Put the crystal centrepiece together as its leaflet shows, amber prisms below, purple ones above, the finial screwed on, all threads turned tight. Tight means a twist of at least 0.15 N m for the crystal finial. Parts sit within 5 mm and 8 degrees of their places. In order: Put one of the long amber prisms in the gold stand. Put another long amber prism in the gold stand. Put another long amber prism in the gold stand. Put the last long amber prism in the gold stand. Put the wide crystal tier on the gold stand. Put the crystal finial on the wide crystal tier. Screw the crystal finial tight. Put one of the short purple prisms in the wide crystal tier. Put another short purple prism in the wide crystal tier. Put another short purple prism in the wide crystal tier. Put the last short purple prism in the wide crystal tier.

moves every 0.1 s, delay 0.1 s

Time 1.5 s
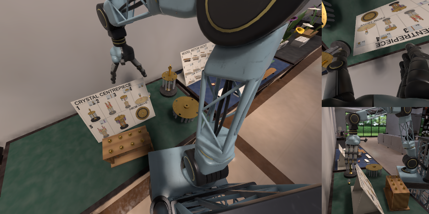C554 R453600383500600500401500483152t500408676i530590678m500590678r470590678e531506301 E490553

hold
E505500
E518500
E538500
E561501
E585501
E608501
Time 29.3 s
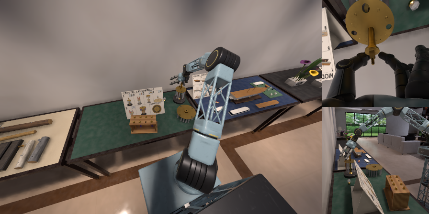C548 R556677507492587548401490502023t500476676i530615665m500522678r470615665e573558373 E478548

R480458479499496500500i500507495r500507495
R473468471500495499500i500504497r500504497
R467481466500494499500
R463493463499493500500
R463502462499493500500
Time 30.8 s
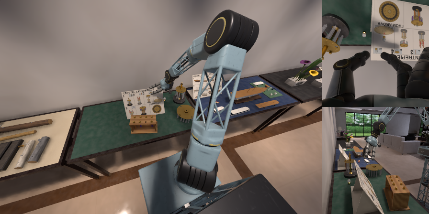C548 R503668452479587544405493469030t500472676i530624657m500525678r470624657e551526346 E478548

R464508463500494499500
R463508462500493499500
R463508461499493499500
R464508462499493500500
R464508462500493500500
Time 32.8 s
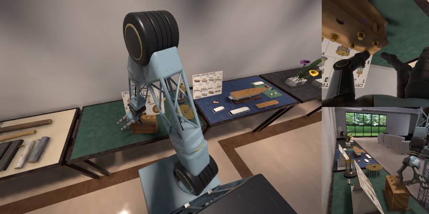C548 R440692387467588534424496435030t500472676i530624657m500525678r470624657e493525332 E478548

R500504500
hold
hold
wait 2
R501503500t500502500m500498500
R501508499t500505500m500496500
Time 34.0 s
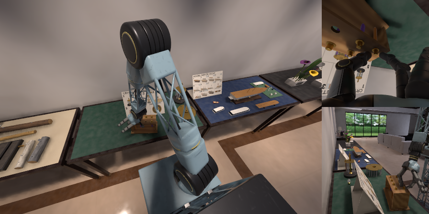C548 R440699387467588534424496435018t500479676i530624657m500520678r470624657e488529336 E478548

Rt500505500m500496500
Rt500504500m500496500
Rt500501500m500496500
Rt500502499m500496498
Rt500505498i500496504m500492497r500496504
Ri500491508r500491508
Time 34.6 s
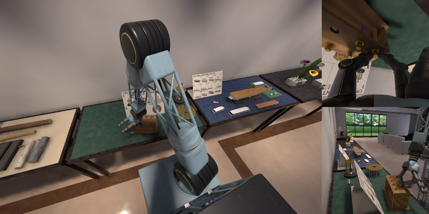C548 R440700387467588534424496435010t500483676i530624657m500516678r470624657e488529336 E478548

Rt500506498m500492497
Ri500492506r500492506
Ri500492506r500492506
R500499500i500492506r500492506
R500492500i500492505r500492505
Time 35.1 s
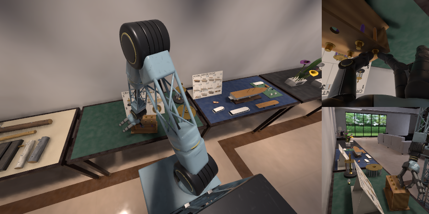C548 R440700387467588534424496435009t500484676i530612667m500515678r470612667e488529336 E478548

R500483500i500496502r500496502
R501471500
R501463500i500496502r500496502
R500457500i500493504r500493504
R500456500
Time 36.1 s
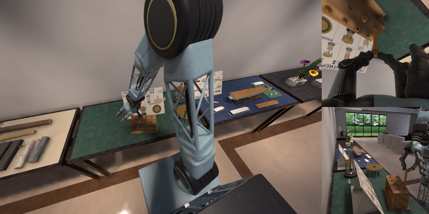C548 R440665387466588534424496435009t500484676i530600675m500515678r470600675e512511314 E478548

R516460514500507500500e518490472
R523467520500510500500
R531474528500513500500
R536484532500516500500i500498500r500498500
R539492534500517499500
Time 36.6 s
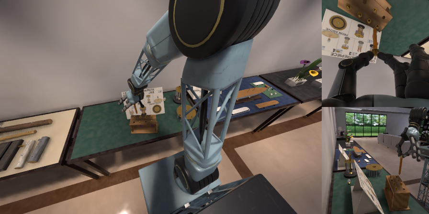C548 R453644398472588539414495450009t500484676i530599675m500515678r470599675e522506301 E478548

R539496534500517499500i500498501r500498501
R540497535500518500500i500497501r500497501
R541498535500518500500
R540498535501517499500
R540498535501517499500
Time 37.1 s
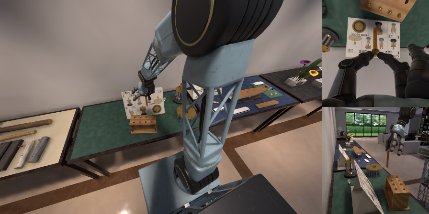C548 R474642416486588545402495480009t500484676i530595676m500515678r470595676e522507306 E478548

R540498535501518499500
R540498535500518499500
R540498536500517499500
R540498536501517499500
R540498535501518499500
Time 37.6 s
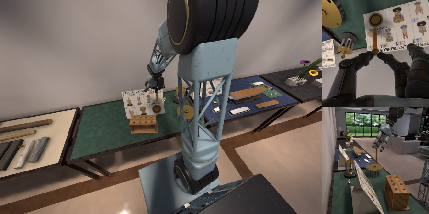C548 R496641435501588547401495511009t500484676i530594676m500515678r470594676e519510315 E478548

R539497535501518499500
R539498536500517499500
R540498536500517500500
R541498536501517500500
R540498535501517499500
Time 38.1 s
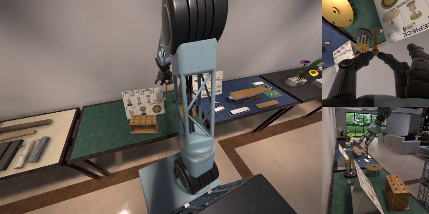C548 R518640454516589544409496542009t500484676i530594676m500515678r470594676e516516329 E478548

R540498535501518499500
R539498536501518499500
R540498536500517499500e493522533
R541498535500517500500e495524534
R540498535501517500500e499525535
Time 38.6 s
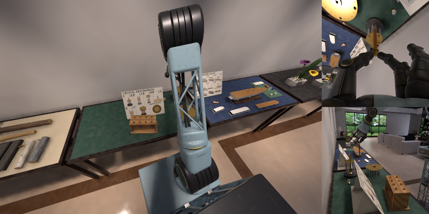C548 R540639472530588536428496569009t500484676i530594676m500515678r470594676e513527346 E478548

R541498536501517499500
R541498536501517499500
R540501536500517499500
R539505534501516500500
R533517528501513500500
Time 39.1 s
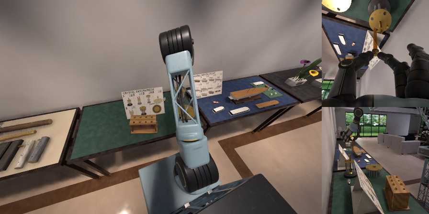C548 R561638491540588524453497588009t500484676i530594676m500515678r470594676e516545367 E478548

R525527521501510499500
R513528512501505499500
R504523505
R500515499501500500500
R500509498
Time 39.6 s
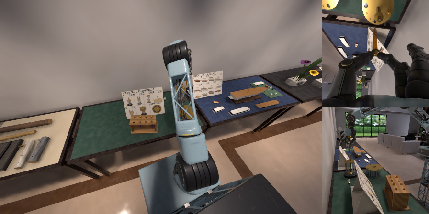C548 R570650499543588520464496593009t500484676i530594676m500515678r470594676e519556376 E478548

R499505500
hold
hold
hold
R500499500
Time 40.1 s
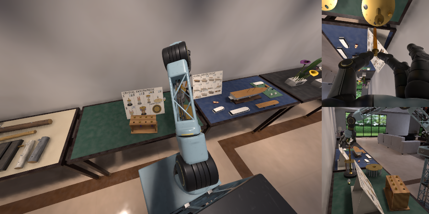C548 R570652499543588520465496593009t500484676i530594676m500515678r470594676e518556377 E478548

hold
hold
hold
R498507500
R496515500
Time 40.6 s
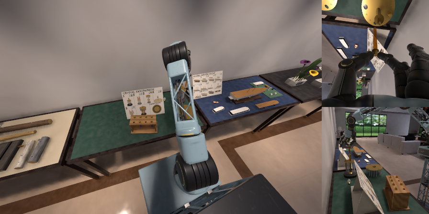C548 R570652499543588520465496593009t500484676i530594676m500515678r470594676e518556377 E478548

R496520500
R497521500
R499525499
R500529499
R500534500
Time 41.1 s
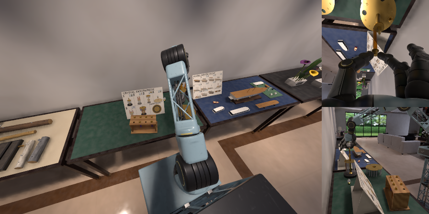C548 R569663499543588520465496593009t500484676i530594676m500515678r470594676e517560380 E478548

R500537500
R500538500
R501537499
R501531499
R500524499
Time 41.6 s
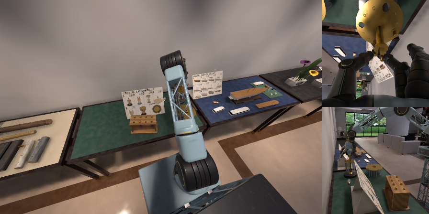C548 R569682499543588520465496593009t500484676i530594676m500515678r470594676e516569385 E478548

R500516499
R500510500
R500504500
hold
hold
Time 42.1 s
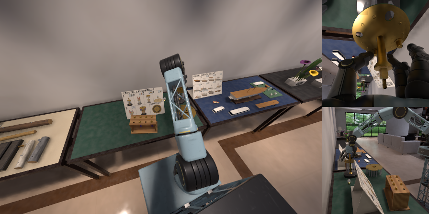C548 R569691499543588520464496593009t500484676i530594676m500515678r470594676e515574387 E478548

hold
hold
Rt500503499m500496499
Rt500499500m500499500
Rm500501500
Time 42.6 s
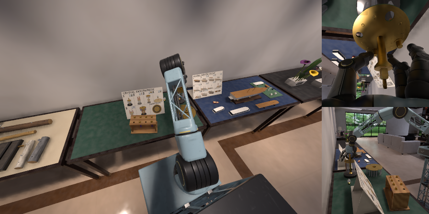C548 R569690499543588520464496593010t500483676i530594676m500516678r470594676e515573387 E478548

R500498500501500499500t500499500
R500491500t500499500m500501500
R499482500500500500500t500499500m500501500
R500468499t500494500i500507497m500505500r500507497
R499459497500499500500t500491500i500516491m500509500r500516491
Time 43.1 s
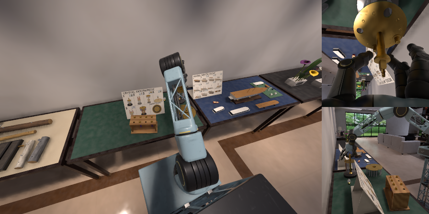C548 R569683499543588521464495593014t500481676i530596676m500518678r470596676e515569384 E478548

R493451493500496500500i500517491r500517491
R487451487499493501500t500494500i500516490m500505500r500516490
R479459477498489501500i500513491r500513491
R473471469498485501500i500512491r500512491
R466485464498483500500i500509493r500509493e491460463
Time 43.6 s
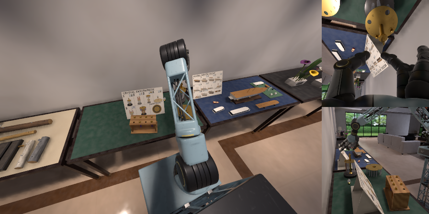C548 R560661490538588527449496586030t500472676i530619661m500526678r470619661e514548370 E478548

R465497462498482500500e492466466
R465506462498482501500
R467508462498481501500
R466509462498481501500
R465509462498481501500
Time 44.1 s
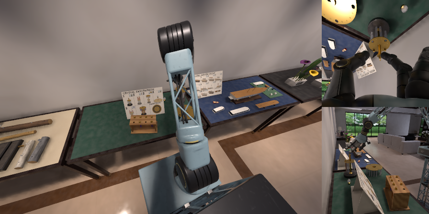C548 R544662472528589536425497566030t500472676i530624658m500526678r470624658e513534356 E478548

R465510462498482501500
R466510462498482501500
R466509462498481501500
R466509462498481501500i500501499
R466510463498481501500r500501499
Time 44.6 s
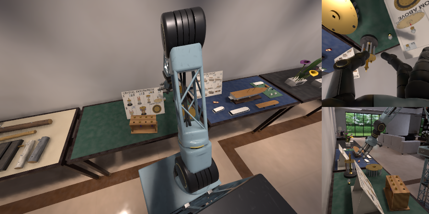C548 R523668450513590541406498533030t500472676i530624658m500526678r470624658e516523341 E478548

R466510463498481501500
R466509463498482501500
R466509463498482501500
R466510463498481501500
R467511463498481501500
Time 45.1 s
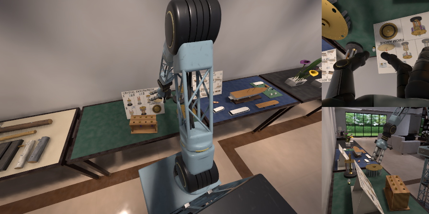C548 R504674430498591540400499499030t500472676i530623658m500526678r470623658e520518334 E478548

R466510463498481502500
R465509463498481502500
R466510463498481501500
R467513464498481501500
R471522470498484501500
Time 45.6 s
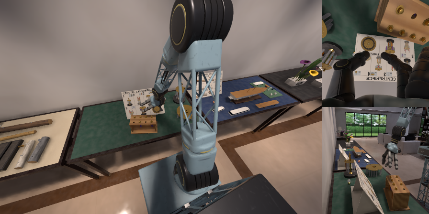C548 R486679410484592535407497465030t500472676i530623658m500526678r470623658e523517332 E478548

R478530476498488501500
R486532486498492501500
R494526494
R499517499
R500510499
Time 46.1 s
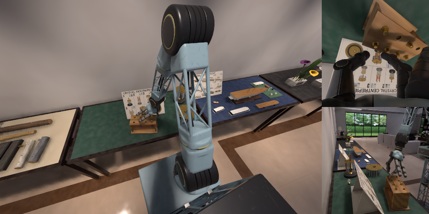C548 R479693403479593531412496453030t500472676i530623658m500526678r470623658e516523341 E478548

R500505500
hold
hold
hold
hold
R500504499t500504500m500496500
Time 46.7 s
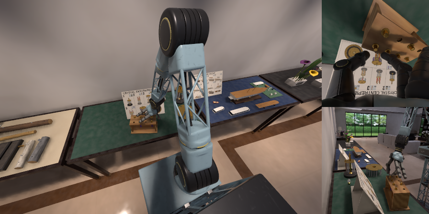C548 R479694403479593531412496453030t500472676i530623658m500526678r470623658e516524342 E478548

R501508499t500505500m500495500
R500511499t500505500m500495500
R500511499t500505500m500495500
R501508499t500505500m500495500
R500504500t500505500m500495500
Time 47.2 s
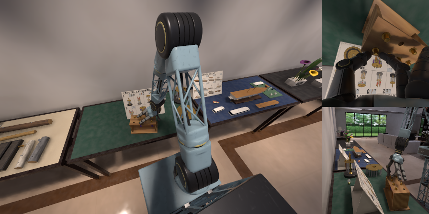C548 R479699402479593531412495453017t500478676i530623658m500519678r470623658e512527345 E478548

R500502500t500505500m500495500
Rt500505500m500495500
Rt500503499i500501499m500496498r500501499
Rt500505498i500497502m500492497r500497502
Rt500504498i500493506r500493506
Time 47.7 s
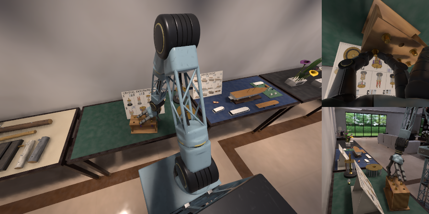C548 R479700402479593531412496453010t500483676i530623659m500515678r470623659e511527345 E478548

Rt500502499i500493505m500496498r500493505
Ri500498502r500498502
Rm500497499
Ri500497502r500497502
Ri500499501r500499501
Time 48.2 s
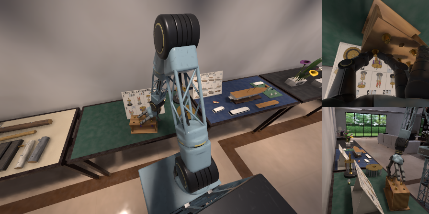C548 R479700402479593531412496453010t500483676i530616664m500515678r470616664e511527345 E478548

R500498500
R500492500i500499500r500499500
R500484500i500501499m500495498r500501499
R500472500
R500463499i500498501r500498501
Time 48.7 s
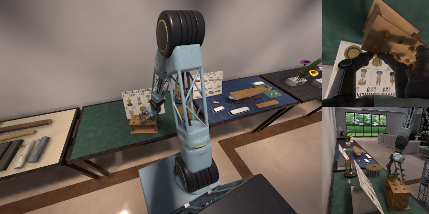C548 R479693402479593531412496453009t500483676i530615665m500515678r470615665e516523341 E478548

R500458500
R501458500t500504499i500496503m500493498r500496503
R500458501t500505498i500494504r500494504e527483470
R500458501i500492505m500491497r500492505e522484468
R501457504500501500500m500492497e521486469
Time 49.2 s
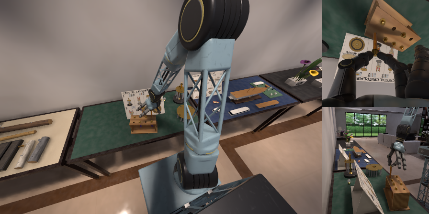C548 R479673402479593531412496453009t500483676i530609669m500515678r470609669e528515328 E478548

R507458510500503500500t500506498i500494504r500494504e518489471
R515467521500507501500i500494503r500494503
R522478532500511501500
R527488540499514500500
R530493542499516500500t500505498i500496501r500496501
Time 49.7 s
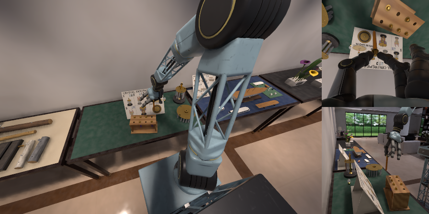C548 R488655415484593534406495467008t500483676i530599674m500515678r470599674e536510318 E478548

R531496543500516500500
R531496542501516499500i500496502r500496502
R531496543501516499500
R530496543501516499500
R531495543501516500500
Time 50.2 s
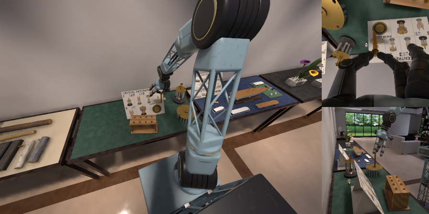C548 R505653438494593537400495496008t500483676i530595676m500515678r470595676e536514328 E478548

R530495543500516500500
R531496543500516499500
R531496543501515499500
R530496543501515499500
R531495543501516499500
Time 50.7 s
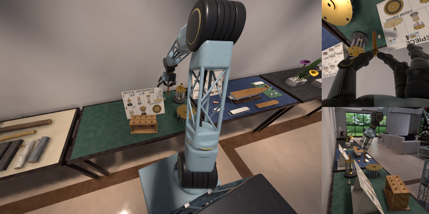C548 R522651461505593536403495525008t500483676i530594677m500515678r470594677e535521341 E478548

R530496543501516499500
R530496543501515500500
R530496543501515500500
R531496543500516499500
R527501540500515499500
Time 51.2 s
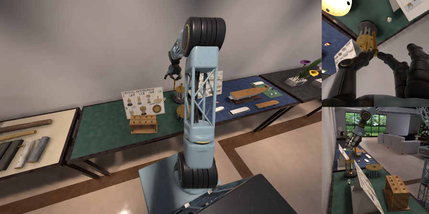C548 R537648481514593534413495549008t500483676i530594677m500515678r470594677e534530354 E478548

R524507536501513499500
R518513524501508500500
R509517512501504500500
R503515503
R499510500
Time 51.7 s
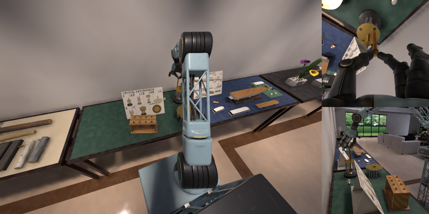C548 R546655494520593531422496563008t500483676i530594677m500515678r470594677e534543368 E478548

R499506499
hold
hold
hold
hold
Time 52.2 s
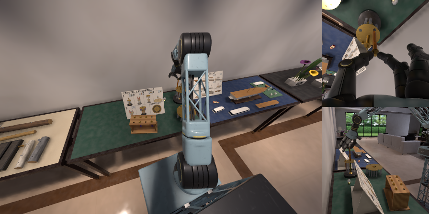C548 R546656494520593531422496563008t500483676i530594677m500515678r470594677e533543368 E478548

R500506501501500501500
R500512501
R500517501501500501500
R500519500
R500525499
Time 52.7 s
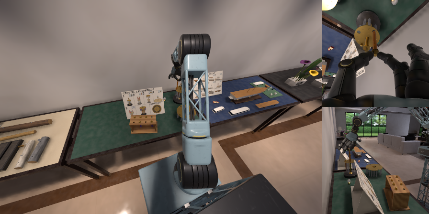C548 R546663495519593532422494563008t500483676i530594677m500515678r470594677e534545370 E478548

R500531499
R500535500
R500534500
R500533499
R500532500
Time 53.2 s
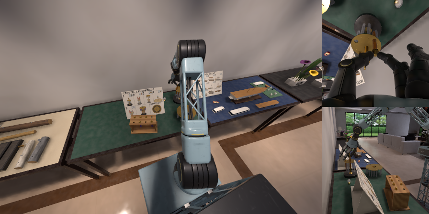C548 R546680495519593532422494563008t500483676i530594677m500515678r470594677e532553376 E478548

R500527500
R500520500
R500512499
R500507499
R500503500
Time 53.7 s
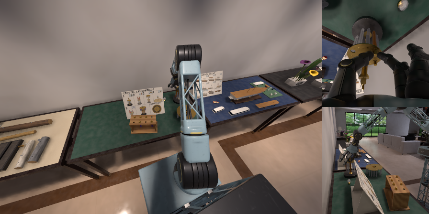C548 R546690495519593532422494563008t500483676i530594677m500515678r470594677e532558379 E478548

hold
hold
hold
hold
Rt500503499m500496498
Rt500499500m500499500
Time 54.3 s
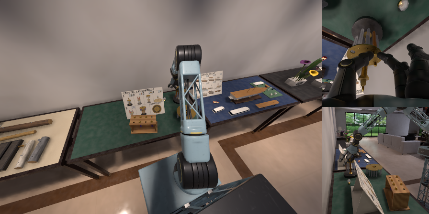C548 R546691495519593532422494563009t500483675i530594677m500515678r470594677e532558380 E478548

R500500499501500500500m500501500
R500499499t500499500
R500492500t500499500m500501500
R500483501t500498500
R500470500t500495500i500502499m500505500r500502499
R499461498t500491500i500516492m500508500r500516492
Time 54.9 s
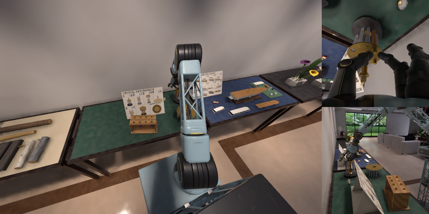C548 R546686495519592533422493563012t500481676i530594677m500517678r470594677e532554377 E478548

R494454494500498500500i500523487m500508500r500523487
R488453488499495500500i500522486r500522486
R480458480499492500500i500515489r500515489
R472469472499490500500i500506495r500506495
R466483466500487500500i500505496r500505496
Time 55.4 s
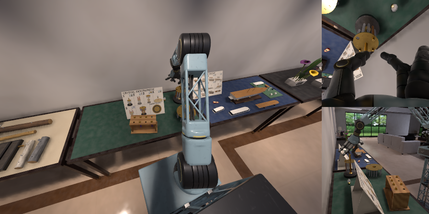C548 R540664488516593535417493556029t500473676i530620661m500525678r470620661e532539364 E478548

R463494463500486500500i500504496r500504496
R464503462500486500500
R463508463499486500500i500503497r500503497
R463510462499485500500i500505496r500503497
R463510463500485500500
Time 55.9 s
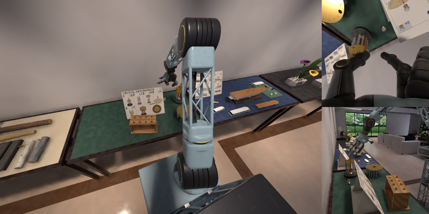C548 R520663469507592538406494532029t500473676i530621660m500525678r470621660e530528351 E478548

R464510462500486500500i500503497
R463510462499486500500
R463510463499486500500r500503497
R464510463500486500500
R464510463500485500500
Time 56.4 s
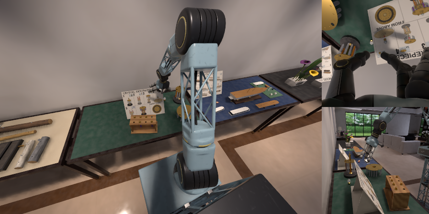C548 R500668449497592539400494506029t500473676i530625657m500525678r470620661e526523343 E478548

R464510463500485500500r500503497
R464510463500486500500
R463509463499486500500r500503497
R463509463499486500500r500507494
R464510463500486500500r500507494
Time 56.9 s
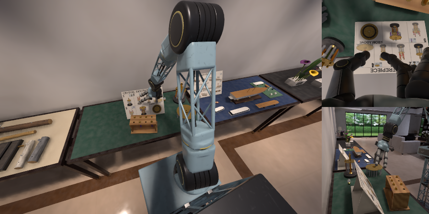C548 R481673429488592537402495480029t500473676i530625656m500525678r470618663e522520338 E478548

R464510463500485501500
R463510463500485500500
R465511464500486500500
R465514465500486500500
R471522470499488500500
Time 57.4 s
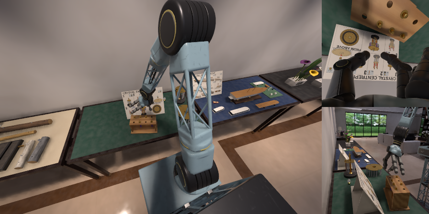C548 R461679409479592533411496455029t500473676i530625656m500525678r470625657e513520335 E478548

R479530478499492500500
R488530488500495500500
R495524495
R500515499
R501509500
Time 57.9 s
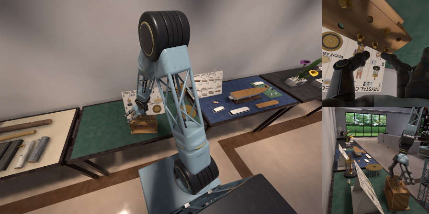C548 R453693402476592531417496445029t500473676i530625656m500525678r470625657e500526339 E478548

R500504500
hold
hold
hold
R500500500
